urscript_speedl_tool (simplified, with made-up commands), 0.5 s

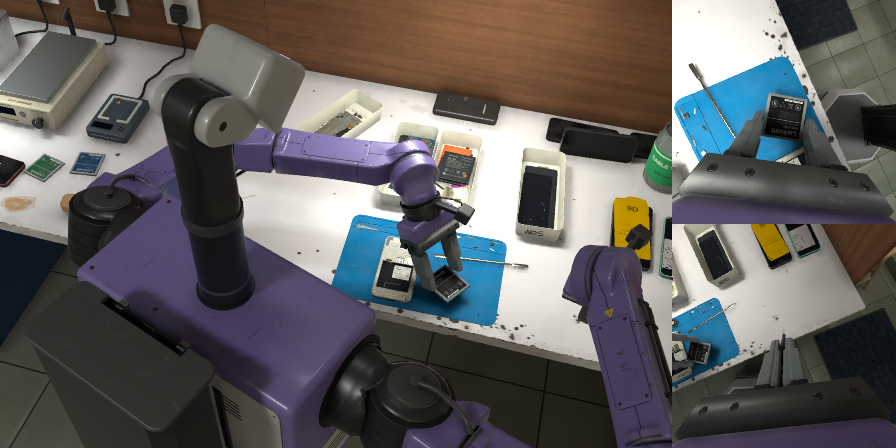R 391 989 714, 25 87 43, 86 0 -50, 7. L 183 1121 876, 30 89 -35, -76 0 -65, 55. Base. Camera 1165, 0 75 66, 100 0 0

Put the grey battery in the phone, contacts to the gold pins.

right: speedl(in_tool([0.000, 0.000, 0.000, 0.00, 0.00, 0.00]), a=5)
right: rq_move(255)
left: speedl(in_tool([-0.036, 0.043, -0.021, 0.65, 0.00, -1.23]), a=5)
left: rq_move(122)
set_base([0.000, 0.000, 0.000])
